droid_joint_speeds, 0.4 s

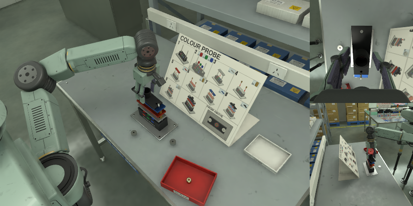R joints -74 116 78 106 71 100 55, 656 166 167, -1 20 -98, 100 2 0, 56. Torso joints 588. Base. Camera 267 -413 820, 41 56 -72, 73 -67 -11

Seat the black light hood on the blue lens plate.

[0.00, -0.01, 0.01, 0.00, 0.01, -0.01, 0.00, 0.54, 0.000, 0.000, 0.000, 0.000]
